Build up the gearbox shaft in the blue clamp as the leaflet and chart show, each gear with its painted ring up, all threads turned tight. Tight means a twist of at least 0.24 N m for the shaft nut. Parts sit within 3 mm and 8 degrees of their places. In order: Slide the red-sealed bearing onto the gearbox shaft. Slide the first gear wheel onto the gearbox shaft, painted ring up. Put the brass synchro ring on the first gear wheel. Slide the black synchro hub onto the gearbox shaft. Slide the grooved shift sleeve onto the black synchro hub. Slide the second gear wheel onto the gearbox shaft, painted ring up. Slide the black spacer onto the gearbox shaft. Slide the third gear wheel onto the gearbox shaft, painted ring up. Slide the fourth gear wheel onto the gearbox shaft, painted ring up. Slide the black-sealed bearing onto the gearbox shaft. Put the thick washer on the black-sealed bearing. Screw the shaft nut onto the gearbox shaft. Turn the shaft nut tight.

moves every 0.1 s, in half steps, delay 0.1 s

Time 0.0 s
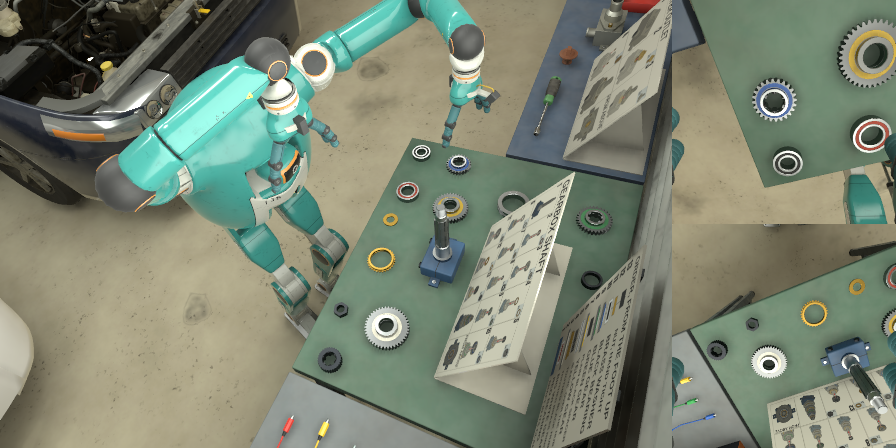C553 R450673422500600500571500571126t500425646i512574647m488574647e388635387 L537726488500600500430500428126t500575645i512426647m488426647e518682559

hold
B501502498
B503507494
B507514489
B511520484
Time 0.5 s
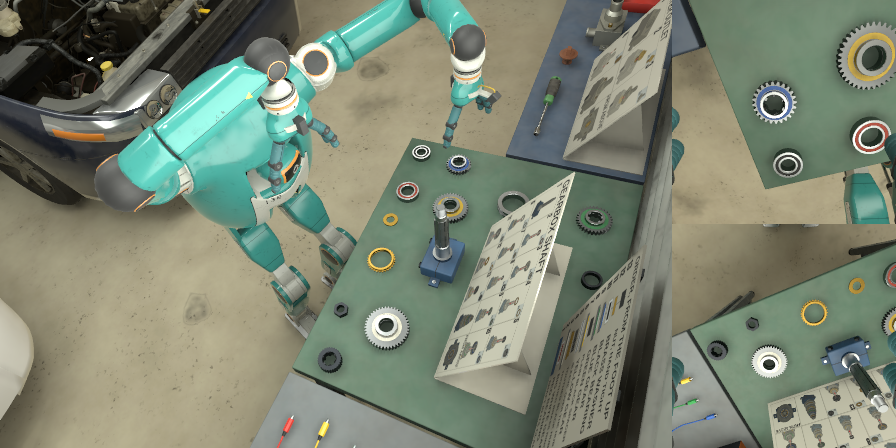C553 R451673422501600500571499570126t500425646i512574647m488574647e388635388 L538725487501600500429500429126t500575645i512426647m488426647e520682559

B514526479
B516530475
B517532473
B518533472
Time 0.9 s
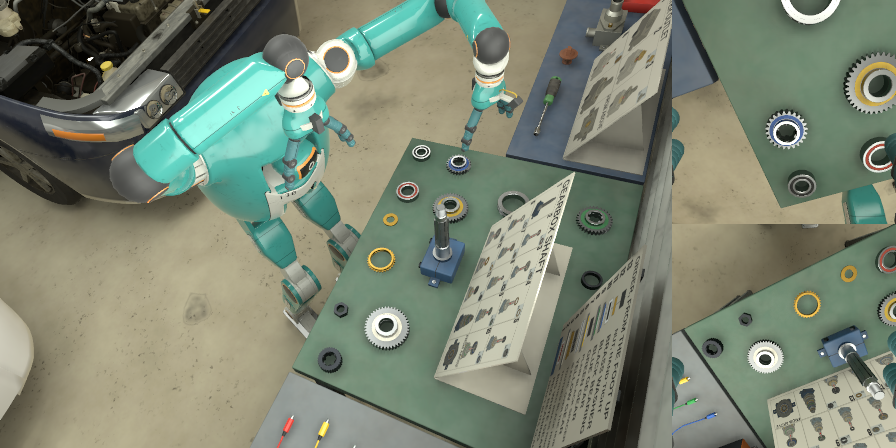C553 R459673422500600500576500565126t500425646i512574647m488574647e393635391 L550726481500600500425500434126t500575645i512426647m488426647e535682554

B518534472
B517532473
B515529475
B513525479
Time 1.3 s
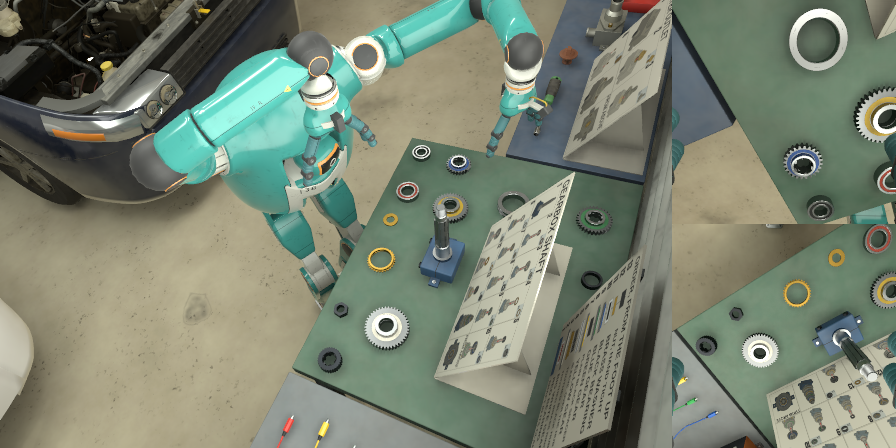C553 R470673422500600500581500558126t500425646i512574647m488574647e402635397 L566726472500600500419500441126t500575645i512426647m488426647e559682545

B510519484
B507513489
B504506495
hold
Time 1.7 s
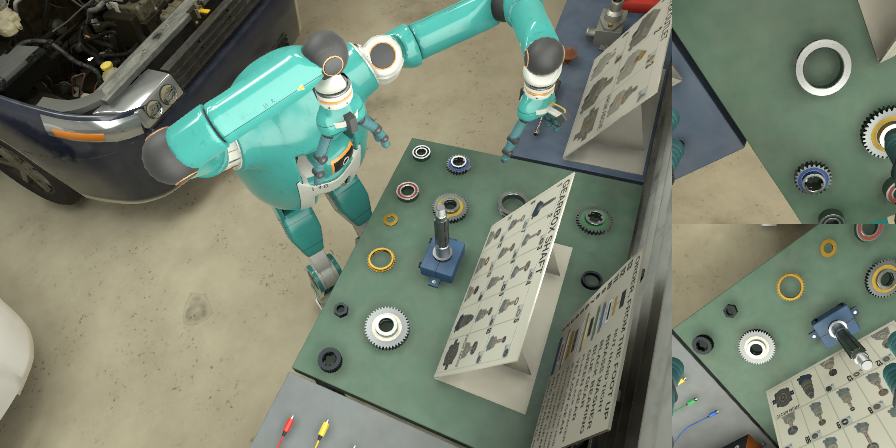C553 R474673421500600500584500555126t500425646i512574647m488574647e405635399 L572726467500600500417500444126t500575645i512426647m488426647e567682541

hold
hold
hold
hold
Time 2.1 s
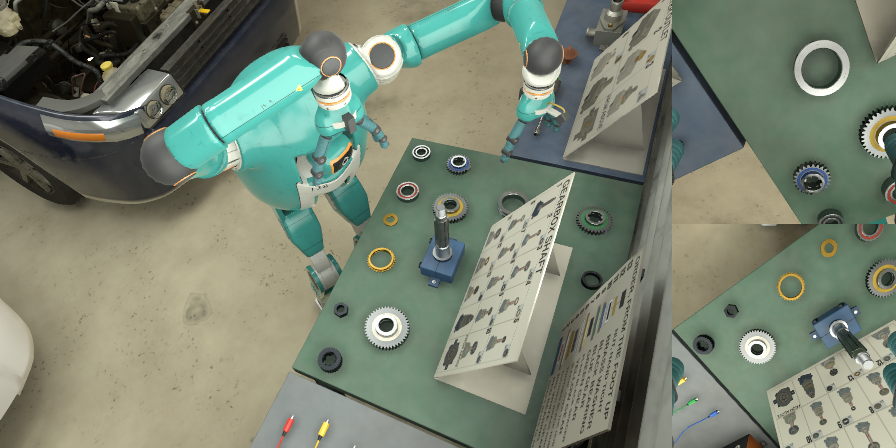C553 R473673421500600500583500555126t500425646i512574647m488574647e405635399 L571726468500600499417500444126t500575645i512426647m488426647e567682541

hold
hold
R500520490499494498500t500505500i500495500m500495500 L480508500503500500500t500494500i500506500m500506500
R500544477498488497500 L456518501505500504500t500488500i500512500m500512500
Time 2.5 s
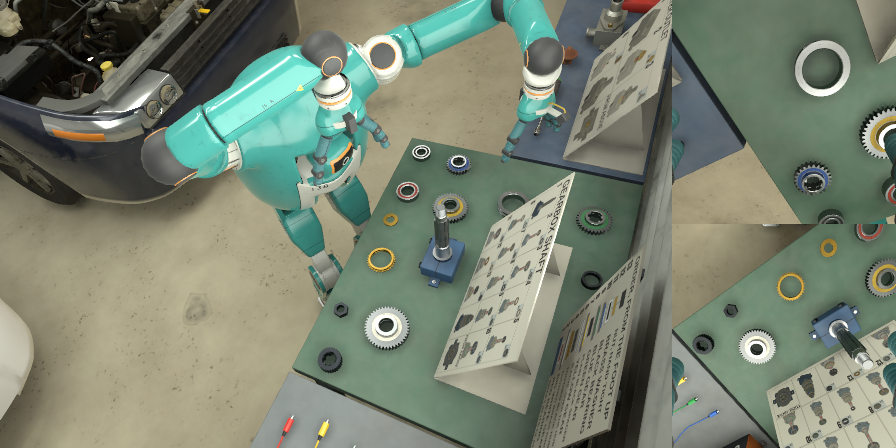C553 R473673421501600500583500555126t500425646i512574647m488574647e405635399 L571726468500600500417500444126t500575645i512426647m488426647e567682541

R499570463494482495500 L430530501509500506500t500488500i500512500m500512500
R499584453491476492500t500501500i500501500m500501500e473538465 L414536500512500506500t500490500i500511500m500511500
R499592453491470489500t500507502i500495501m500495501e469542463 L406540499516500508500t500493500i500511500m500511500
R500588454490466487500t500502500i500498500m500498500e466546463 L404542500517498509500t500495500i500511500m500511500
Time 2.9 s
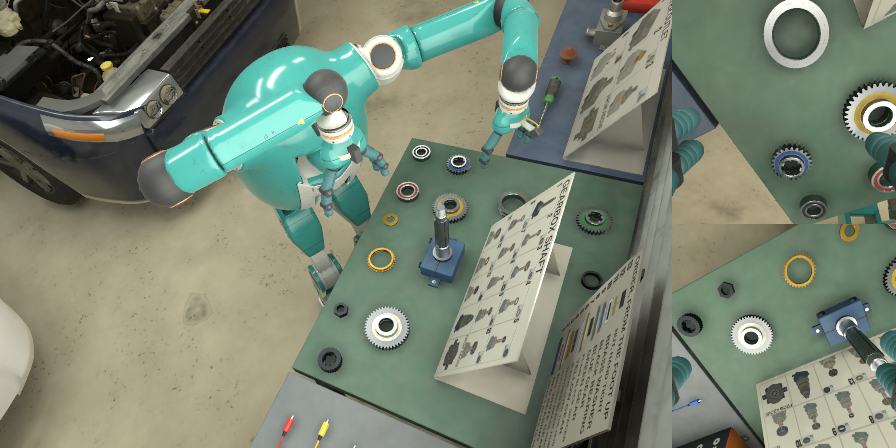C553 R473689412505600495574499568122t500430646i512570647m488570647e401642393 L555733468497600507417502444104t500561646i512440647m488440647e568685538

R500584457492466486500t500506502i500494502m500494502e466548466 L404540500519498511500t500495500i500511500m500511500
R500582457493468488500t500498499i500501499m500501499e464546470 L404542503520500510500t500494500i500504500m500504500
R498578458493468488500t500505501i500496501m500496501 L404540500520500510500t500493500i500504500m500504500e506528432
R498578458493466485500t500512502i500491502m500491502 L406542502519500511500t500492500i500503500m500503500e502526433
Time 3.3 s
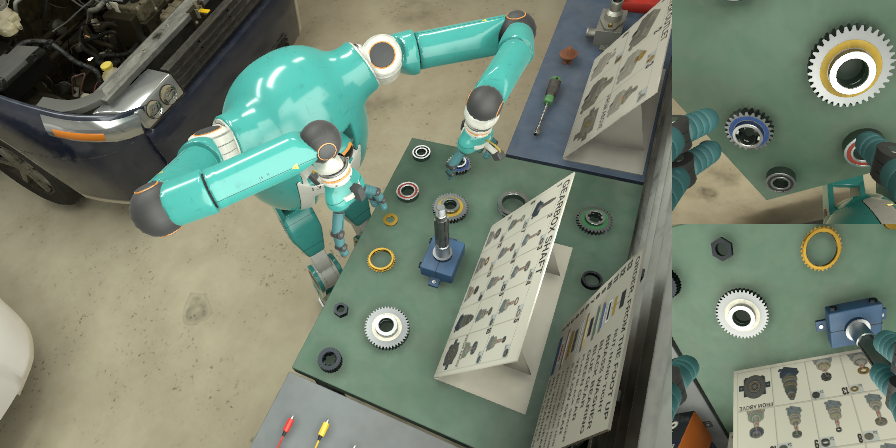C553 R473707403516598492555498584114t500434647i512565648m488565648e394652385 L534742469491597521417504444087t500555646i512451647m488451647e571694526

R498578458495466486500t500498499i500502499m500502499 L406542502519498511500t500497500i500506500m500506500e497540427
R498576458496468485500t500494498 L404540500519498511500t500500499i500502500m500502500e493550425
R498578458496468485500 L407540501516500508500t500498500
R500580457498468484500 L410538501513500507500t500491500i500506500m500506500
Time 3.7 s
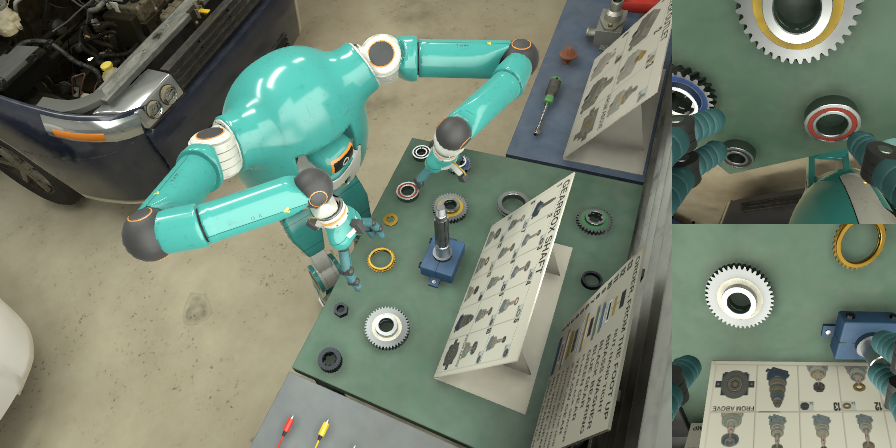C553 R473724394528596493532497595113t500434646i512565647m488565647e385663381 L513751470484592534417507444079t500550646i512455647m488455647e570702510

R499584456498468484500 L427530500509500506500t500497500i500499500m500499500
R499586453498468484500 L450522500506498505500
R500590450499468486500e474552492 L473512501
R500590450500472487500e485546494
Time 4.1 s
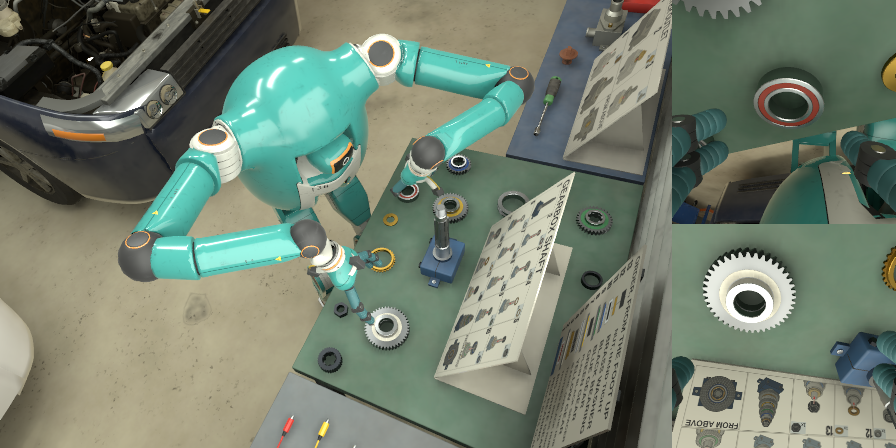C553 R473743384539592500508496600118t500432645i512567647m488567647e377675378 L499757471481589541417508444075t500546646i512455647m488455647e566711498

R501572459501480489500
R501552472501486492500
R500526487
R500508497
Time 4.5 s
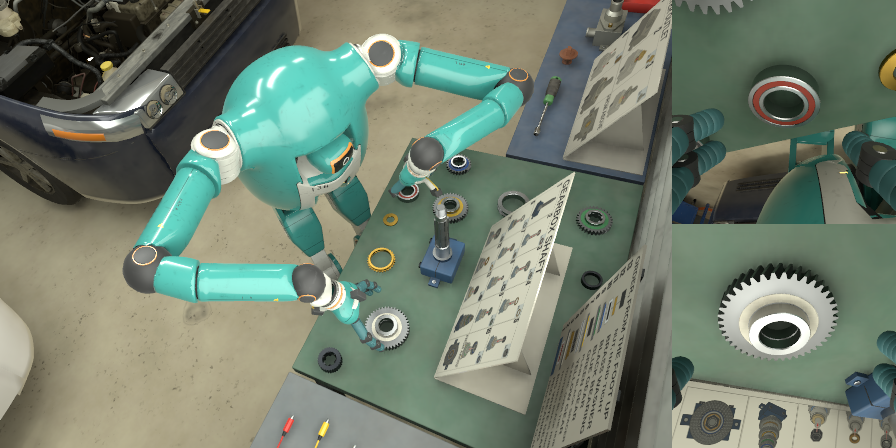C553 R473757376545589507493496600118t500432645i512567647m488567647e375684377 L499757471480589540418507444076t500547646i512454647m488454647e565712497

hold
hold
L498522507
L494542515500502500500
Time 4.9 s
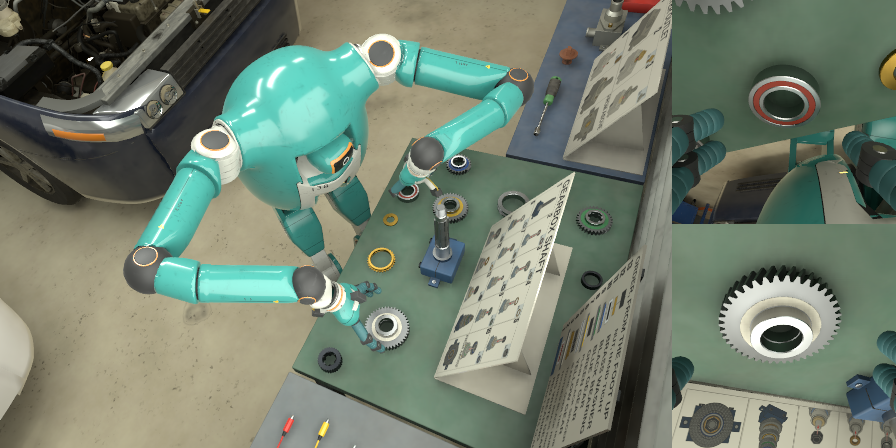C553 R473757376545589507493496600118t500432645i512567647m488567647e375684377 L499757471480589540418507444076t500547646i512454647m488454647e566712497

L491546517
L491540514
L494530512
L496520508
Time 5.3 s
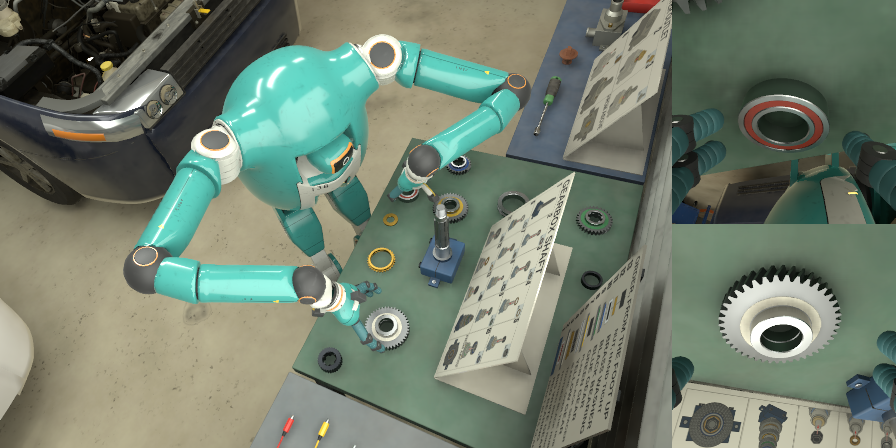C553 R473757376545589507493496600118t500432645i512567647m488567647e375684377 L497767474481589541417507445076t500547646i512454647m488454647e565718500

L498510504
hold
hold
Lt500490500i500508500
Lt500489500i500516500
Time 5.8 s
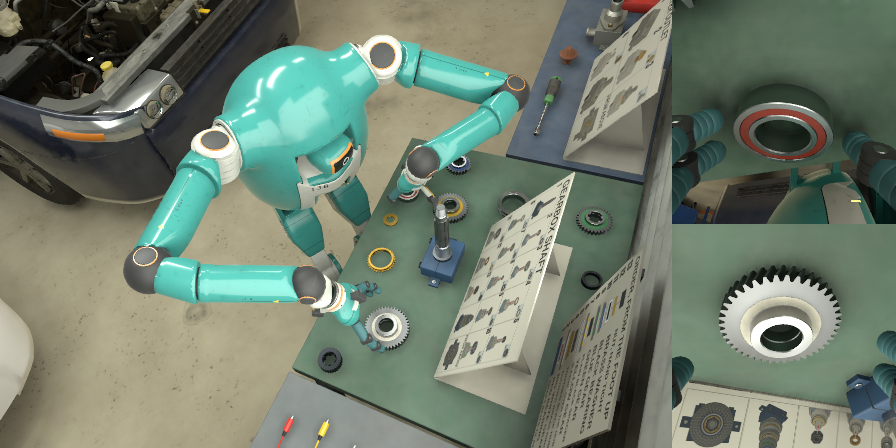C553 R473757376545589507493496600118t500432645i512567647m488567647e375684377 L497768475481589541417507445076t500547646i512454647m488454647e565719500

Lt500490500i500516500
Li500515500
Lt500496500i500515499
Lt500493499i500516498
Lt500489499
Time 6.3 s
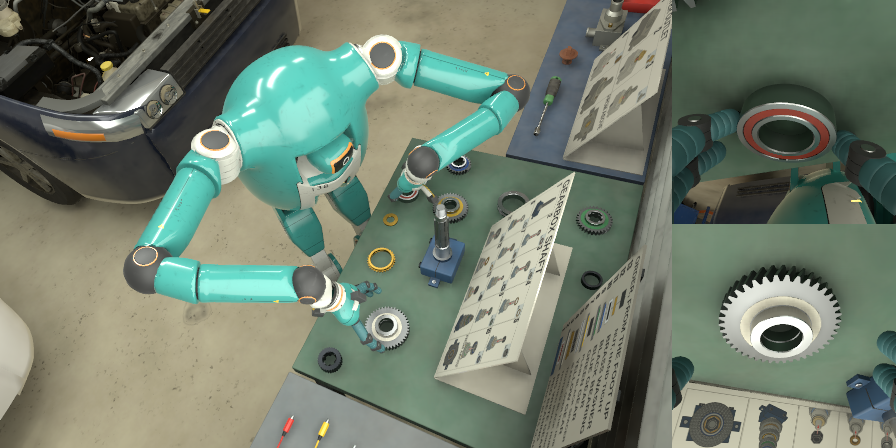C553 R473757376545589507493496600118t500432645i512567647m488567647e375684377 L497768475481589541417507445062t500539646i512466648m488454647e565719501

Lt500486498
Lt500483497
Lt500481496
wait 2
L502478493500498500500
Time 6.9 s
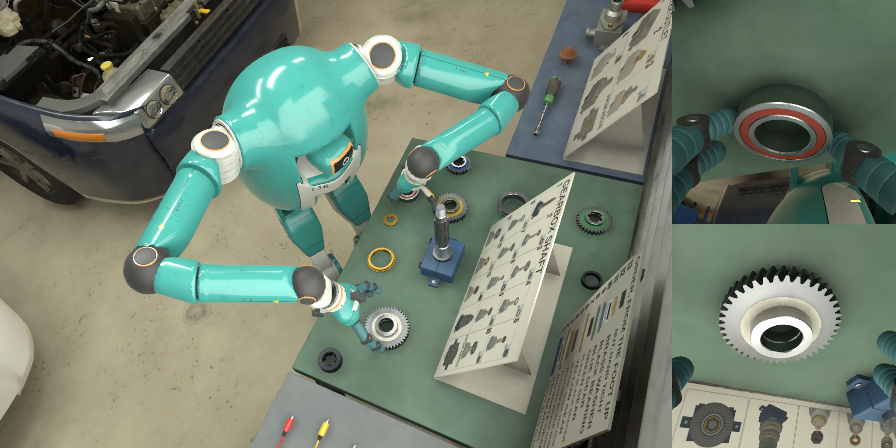C553 R473757376545589507493496600118t500432645i512567647m488567647e375684377 L497768475481589541417507445060t500535645i512463648m488454647e565719500

L506452485500494500500
L511426471500488500500
L515410461500480500500
L519402453500474500500
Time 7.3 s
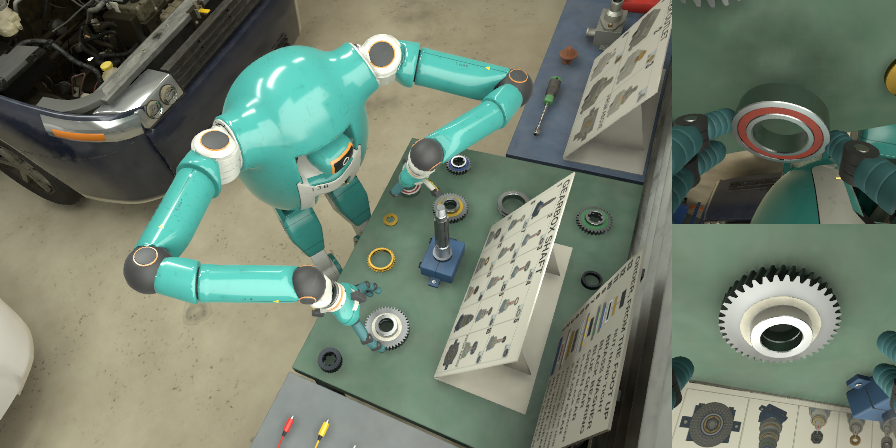C553 R473757376545589507493496600118t500432645i512567647m488567647e375684377 L499754469477589539422507437059t500534645i512462648m488454647e566711498

L520404450500470500500
L520406447502468499500e503442488
L520408444502466499500e500442487
L521408441500464500500
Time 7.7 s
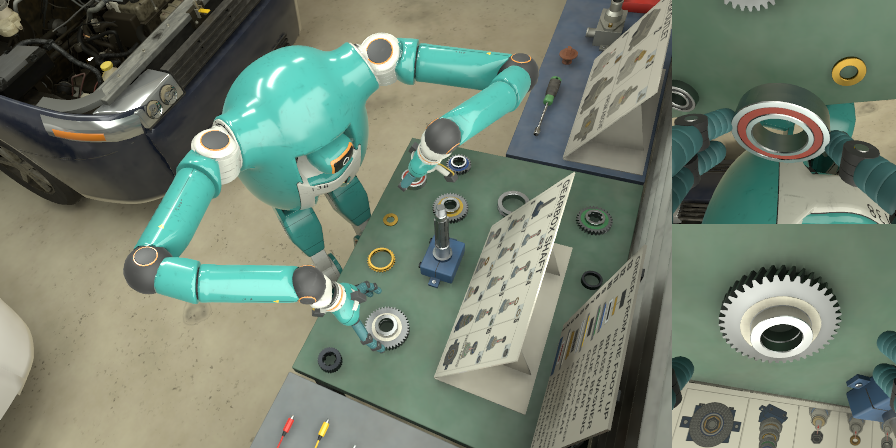C553 R473757376545589507493496600118t500432645i512567647m488567647e375684377 L502736459470589533437508423059t500534645i512462648m488454647e567701496

L522412440500464500500
L524416436500464500500
L523418432500466500500
L526424425500466500500e486442475
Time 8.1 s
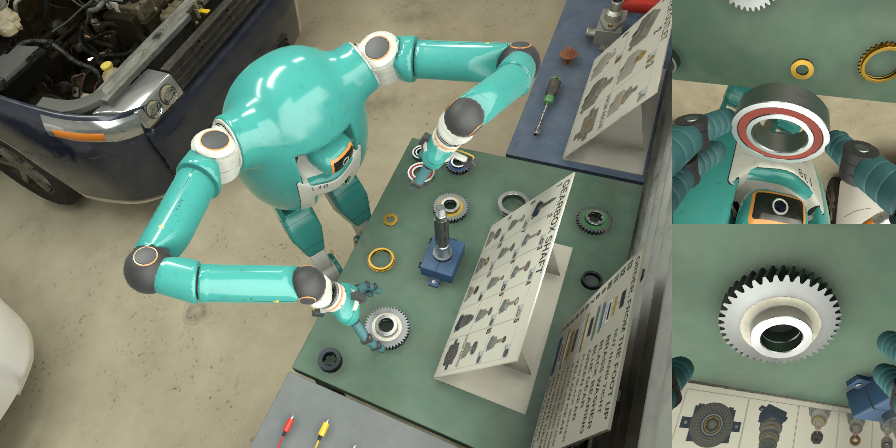C553 R473757376545589507493496600118t500432645i512567647m488567647e375684377 L507715444461589523463508408059t500534645i512462648m488454647e565689491

L528436421500468500500e481442469
L529458413499470498500e478464461
L526482409499474498500
L521506426500482500500
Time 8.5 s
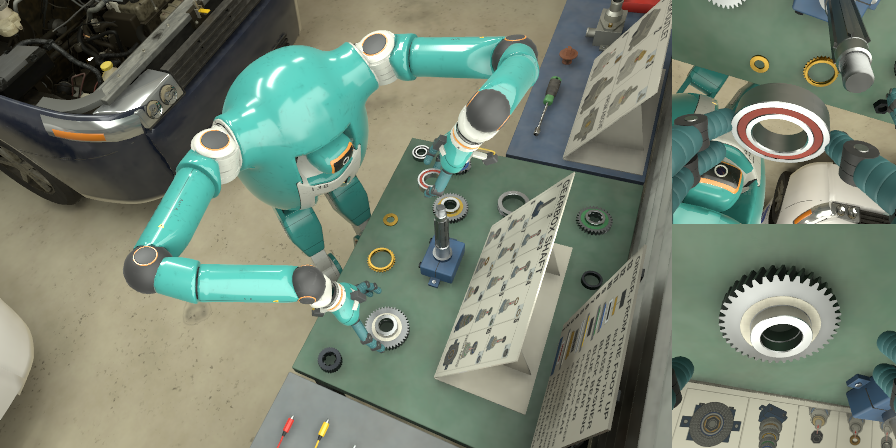C553 R473757376545589507493496600118t500432645i512567647m488567647e375684377 L512705425457589514484508402059t500534645i512462648m488454647e560680483

L514520449500488500500
L506518475
hold
hold
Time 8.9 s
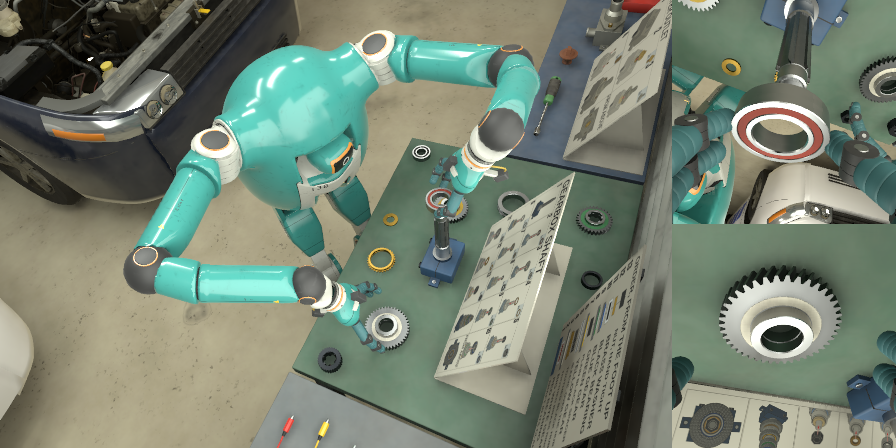C553 R473757376545589507493496600118t500432645i512567647m488567647e375684377 L514708418456589512489508401059t500534645i512462648m488454647e558682479

hold
R502504499 L500502500
R509522498 L500518497502500499500
R517542499 L501538494503500498500
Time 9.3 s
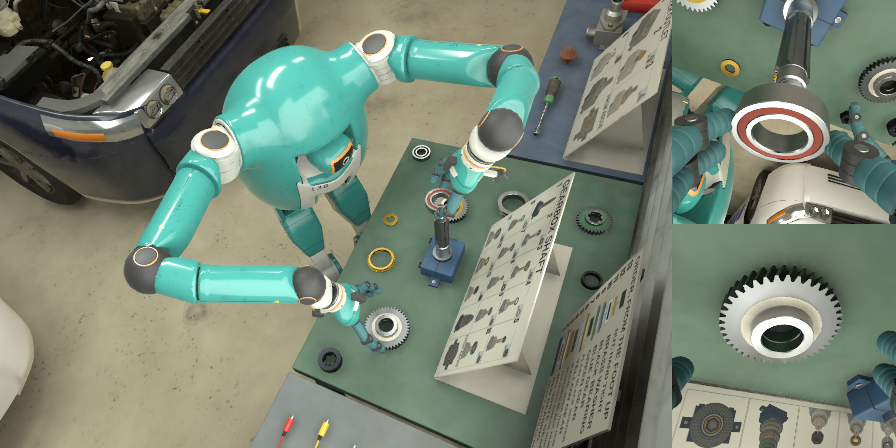C553 R473758376545589507493496600118t500432645i512567647m488567647e375684377 L514709418456589512489508401059t500534645i512462648m488454647e558682479

R518548501 L499548496
R517542502 L499546498
R513530500 L500536500
R508520501 L500530500
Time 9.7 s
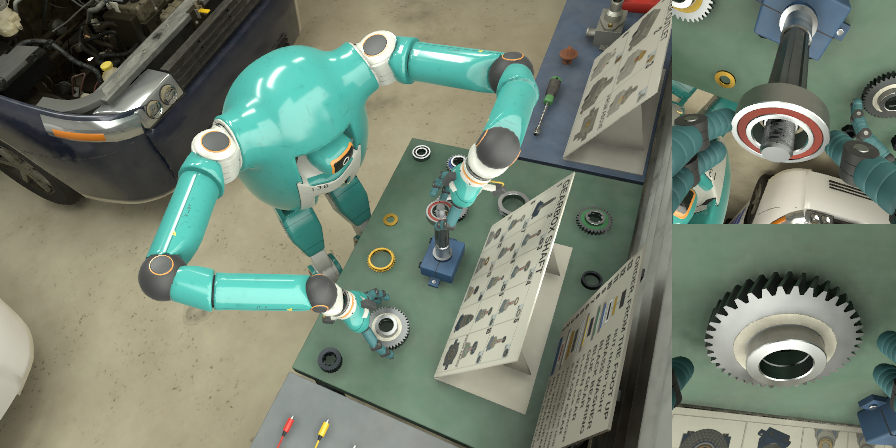C553 R477768376545589507493496600118t500432645i512567647m488567647e381690375 L514719417457589513489510401059t500534645i512462648m488454647e559687479

R506508501 L500536500
L500548500
R500500500 L501558502
L500564500
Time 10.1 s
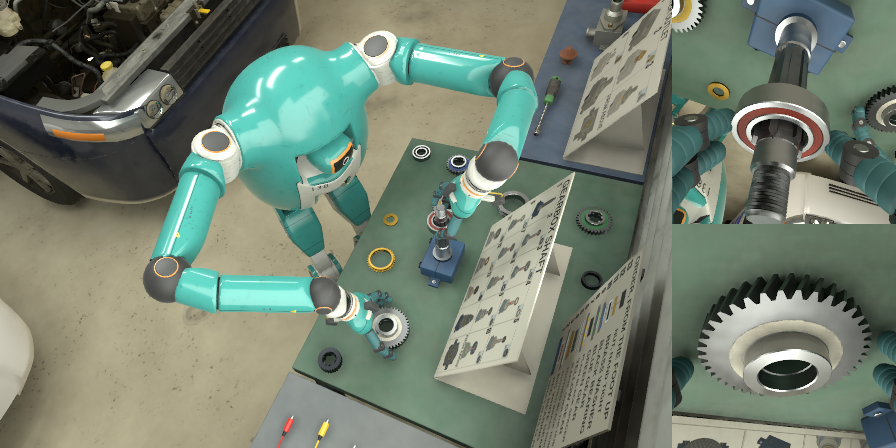C553 R478769376545589507493496600118t500432645i512567647m488567647e382691375 L514730417457589513489510401059t500534645i512462648m488454647e560692480

L500566500
L500562500
L500550500
L500538500
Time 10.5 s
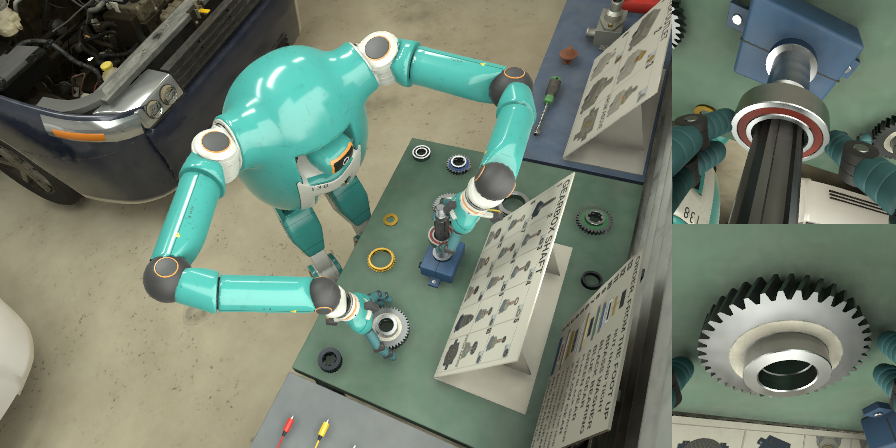C553 R478769376545589507493496600118t500432645i512567647m488567647e382691375 L514743417457589513489510401059t500534645i512462648m488454647e560699481

L500534503
L498534501
L500538500
L500540500
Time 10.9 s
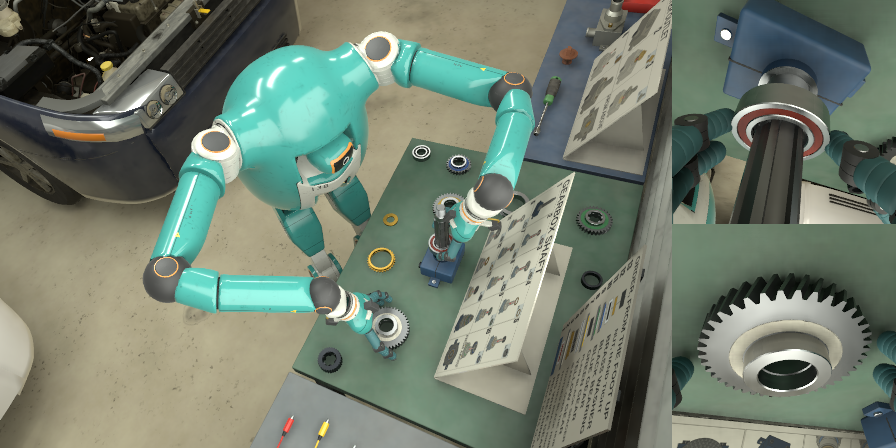C553 R478769376545589507493496600118t500432645i512567647m488567647e382691375 L514751417457589513489510401059t500534645i512462648m488454647e560703482

L500532500
L500520500501500502500
hold
hold
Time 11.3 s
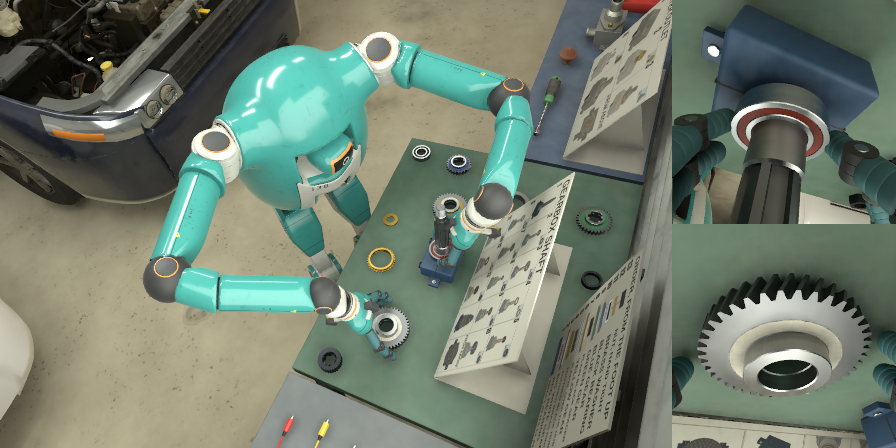C553 R478769376545589507493496600118t500432645i512567647m488567647e382691375 L514756417457589514489510401059t500534645i512462648m488454647e560705482

Rt500506500i500494500
Rt500517503i500482503
Rt500525505i500480503
Rt500525503i500481502
Rt500525502i500480501
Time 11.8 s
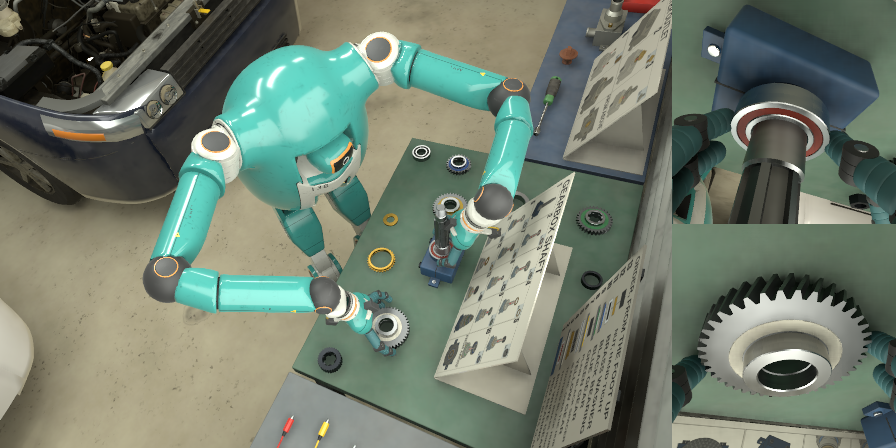C553 R478769376545589506493496600101t500444648i512558648m488567647e382691375 L514756417457589514489510401059t500534645i512462648m488454647e560705482

R501502502501498502500t500525502i500480502
R500502503t500525501
Rt500525501
Rt500525501
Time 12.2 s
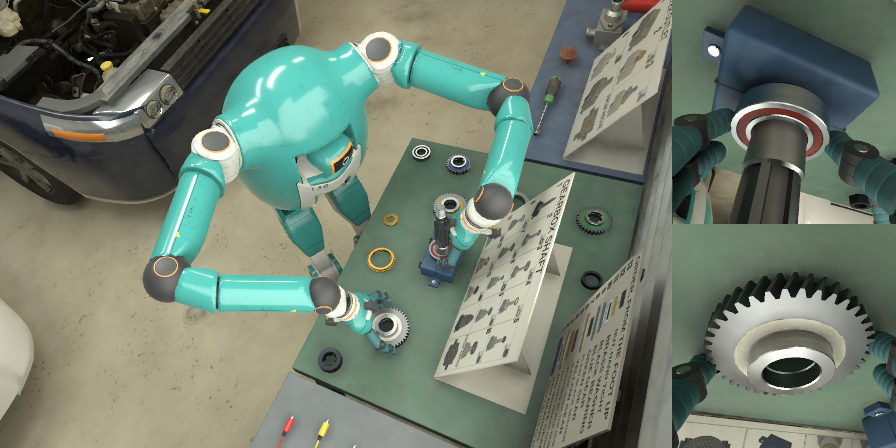C553 R478768376545589506493497600099t500448650i512561648m488567647e382691375 L514756417457589514489510401059t500534645i512462648m488454647e560705482

Rt500525500
Rt500525500
hold
R501502504 L500502500t500501500i500514498
R503492508 Li500505500
R507478510 Li500499500m500499500
R517456509 L500500500t500501500i500497500m500497500
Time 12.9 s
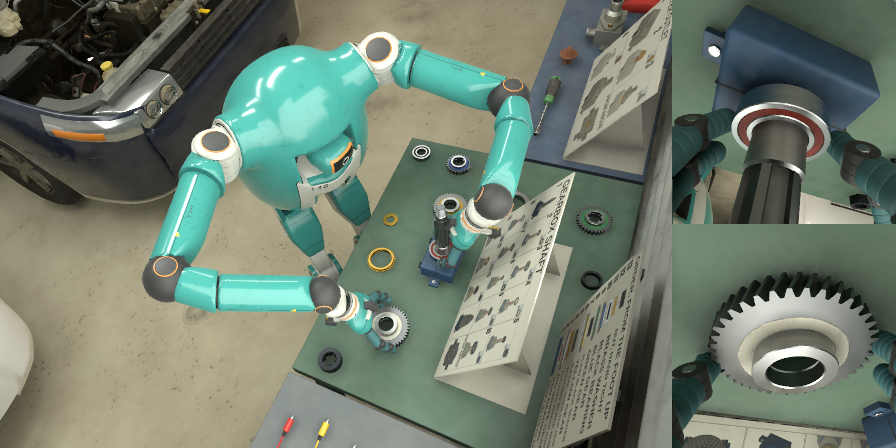C553 R478768377544590506493497600097t500451651i512563648m488567647e382690375 L514756418457589514489510401061t500536645i512462648m488454647e560706482

R527434509502498499500 L503494500t500502500i500496500m500496500
R535412516502496499500 L513478500500498500500t500503500i500496500m500495500
R541402521500494500500 L522462503500492500500t500510500i500494499m500495500
R549400525500492500500e538458504 L531456511499482498500m500498500
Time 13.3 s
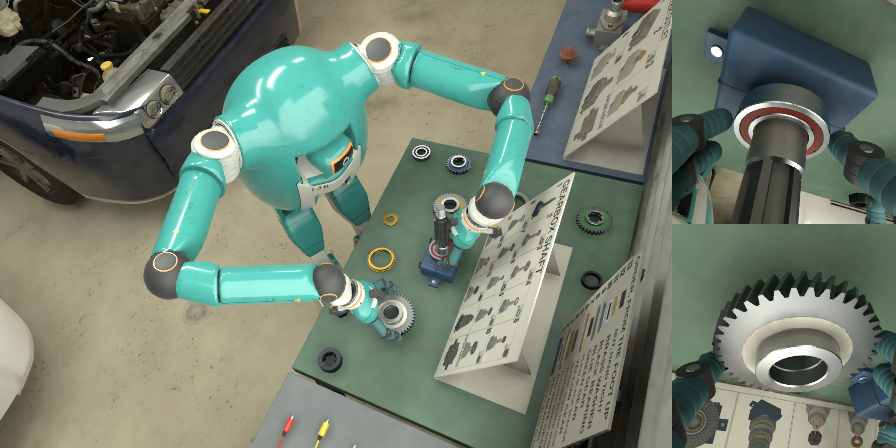C553 R483757378544589508491496600097t500452651i512564648m488567647e385686375 L515754417457589514490510401066t500538645i512458648m488451647e560705482

R551404527500492500500e549460505 L537458522499472498500m500502500
R555402529500492500500e552458508 L537466532498466501500i500499499m500505500
R555406529500492500500e556464510 L533476540498464501500m500506500
R559404531502492499500e561464514 L527484545500466500500
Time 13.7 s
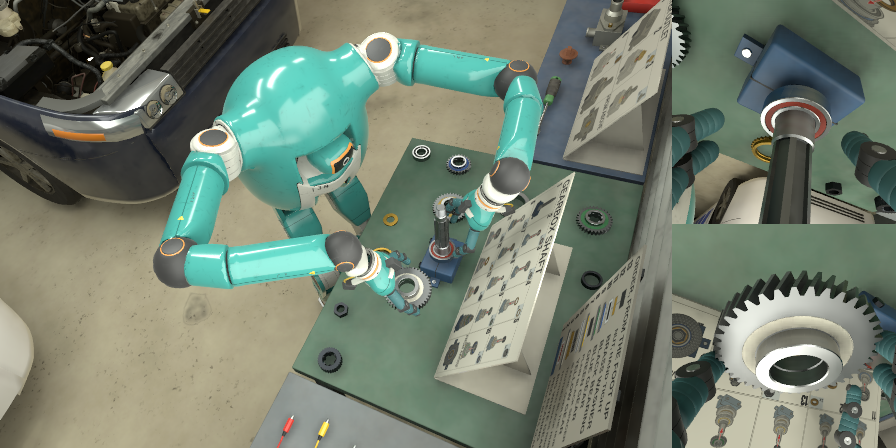C553 R494736384543590510485496599097t500452651i512565648m488567647e394678376 L523745421455589505508509401077t500546645i512454647m488450647e565700492

R560412532500492500500e563466517 L521494547500466500500
R562414535500492500500e567466522 L516496548500466500500
R560420539500492500500e568464526 L513500550500466500500
R553432540500494500500e559466528 L509504551498466501500
